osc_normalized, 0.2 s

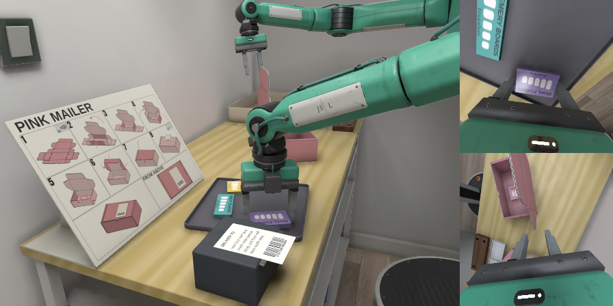R 751 -178 251, -14 23 -96, 96 27 -8, 36. L 622 444 22, 1 -1 -100, -95 -30 0, 84. Base. Camera 545 1101 407, 22 -91 -34, -97 -22 -4

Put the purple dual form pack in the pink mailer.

[0.000, 0.000, 0.000, 0.000, 0.000, 0.000, 0.34, -0.016, -0.048, 0.168, -0.004, 0.004, 0.027, -0.47, 0.000, 0.000, 0.000]
